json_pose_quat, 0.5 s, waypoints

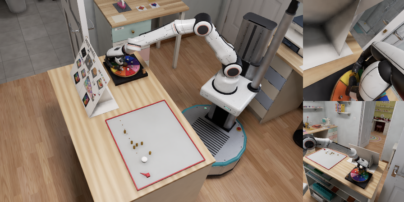R 471 -637 47, 2 -7 -100, 18 -98 7, 2, tips 25 49 153, 26 81 156, 10 64 89, -14 61 79, -31 60 72. Base. Camera 1360 394 1267, -52 -40 -75, -65 75 5
{"arm": {"position": [0.471, -0.637, 0.047], "rotation": [0.036, 0.995, 0.091, 0.005], "gripper": 0.002, "thumb": [0.025, 0.049, 0.153], "index": [0.026, 0.081, 0.156], "middle": [0.010, 0.064, 0.089], "ring": [-0.014, 0.061, 0.079], "little": [-0.031, 0.060, 0.072]}, "base": [0.000, 0.000, 0.000]}

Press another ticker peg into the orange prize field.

{"arm": {"position": [0.491, -0.591, 0.076], "rotation": [0.035, 0.991, 0.129, 0.007], "gripper": 0.017, "thumb": [0.024, 0.040, 0.155], "index": [0.024, 0.094, 0.156], "middle": [0.008, 0.062, 0.104], "ring": [-0.014, 0.057, 0.090], "little": [-0.030, 0.056, 0.080]}}
